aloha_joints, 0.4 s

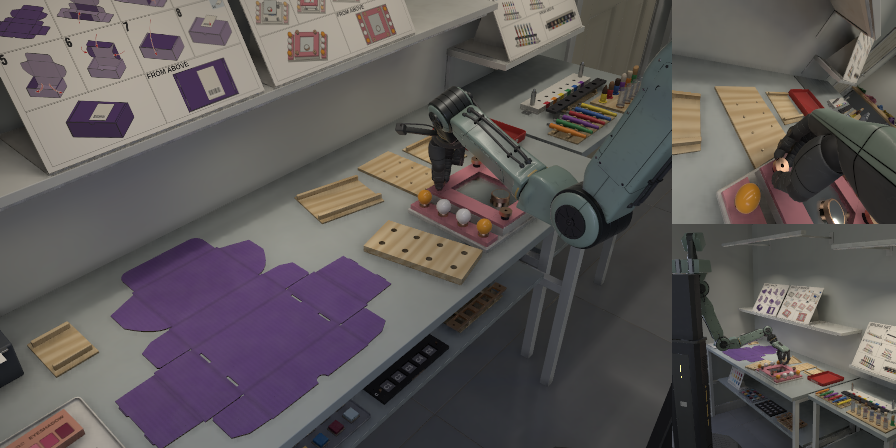R joints 50 13 93 -27 -80 47, 386 -483 864, 0 -1 -100, -13 -99 1, 16, tips 19 38 148, 31 73 150, 8 73 150, -14 51 67. Torso joints 709. Base. Camera 459 813 1623, 11 -82 -57, -99 -12 -2
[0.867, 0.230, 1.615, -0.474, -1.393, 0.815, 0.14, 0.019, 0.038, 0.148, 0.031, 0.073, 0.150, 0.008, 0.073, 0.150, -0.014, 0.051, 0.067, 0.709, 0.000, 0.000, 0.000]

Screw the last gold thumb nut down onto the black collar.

[0.837, 0.267, 1.564, -0.542, -1.471, 0.975, 0.01, 0.027, 0.066, 0.138, 0.029, 0.059, 0.144, 0.007, 0.057, 0.143, -0.014, 0.051, 0.067, 0.709, 0.000, 0.000, 0.000]
